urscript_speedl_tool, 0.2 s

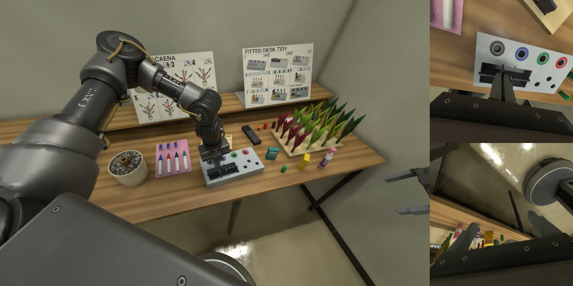R 609 496 225, -39 91 16, -37 0 -93, 110. L 9 534 378, 13 99 3, 94 -13 31, 3. Base. Head 22 47. Camera 628, 0 73 68, 100 0 0

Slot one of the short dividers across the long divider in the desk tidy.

speedl(in_tool([0.000, 0.000, 0.000, 0.00, 0.00, 0.00]), a=5) # right
rq_move(0) # right
speedl(in_tool([-0.002, 0.018, 0.017, 0.29, -0.01, -0.01]), a=5) # left
rq_move(255) # left
set_base([0.000, 0.000, 0.00])
set_head([0.00, 0.00])
